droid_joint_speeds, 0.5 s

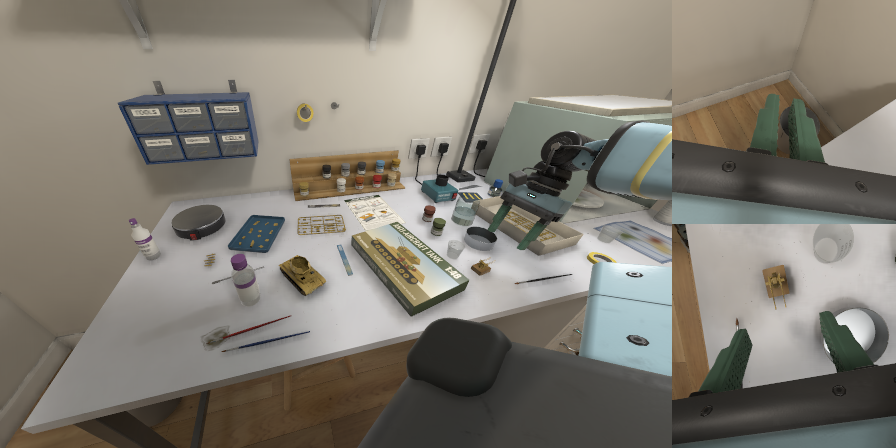R joints 98 119 -76 87 -60 84 -102, 240 -682 94, 12 28 -95, 93 -36 1, 66. L joints 67 6 -18 130 -21 -103 -157, 581 244 182, 86 30 -42, 33 -94 0, 11. Torso joints 279. Base. Head -45 35. Camera 214 -62 447, 58 -58 -57, -71 -71 0

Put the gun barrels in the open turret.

[0.00, 0.00, -0.14, 0.05, 0.01, -0.15, -0.03, 0.76, 0.00, 0.00, 0.00, 0.00, 0.00, 0.00, 0.00, 0.90, 0.000, 0.000, 0.000, 0.000, 0.00, 0.00]
